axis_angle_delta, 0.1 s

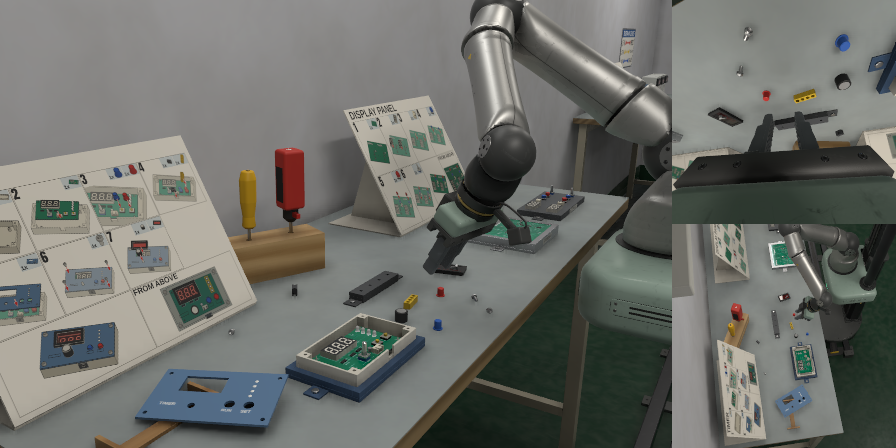R 330 285 72, 50 -13 -86, 22 97 -2, 28. Base. Camera -91 1180 422, 55 -79 -28, -82 -57 0

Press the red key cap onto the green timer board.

position: -0.3 -2.5 -0.3; rotation: -0.09 -0.99 -0.13 7.7
